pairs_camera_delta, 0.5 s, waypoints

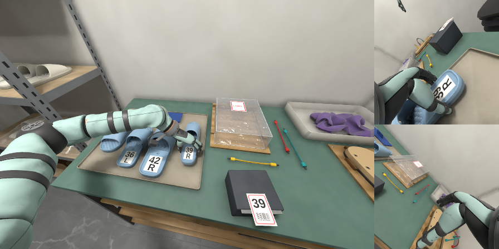R 439 68 140, 4 74 67, 19 -66 73, 81, tips 13 -10 103, 18 89 104, 3 90 105. L 9 110 514, 14 74 65, -98 1 20, 57, tips 12 -4 106, 18 -73 105, 3 -74 105. Base. Head 11 30. Camera 1299, -4 -74 -67

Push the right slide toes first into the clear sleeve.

R: position x=+0 y=+0 z=+0 | L: position x=-1 y=-3 z=-3 grip=-20 thumb thumb_x=+2 thumb_y=-28 thumb_z=-4 index index_x=+0 index_y=+21 index_z=-3 middle middle_x=+0 middle_y=+10 middle_z=-1 | base forward=+0 left=+0 turn_left=+0.0
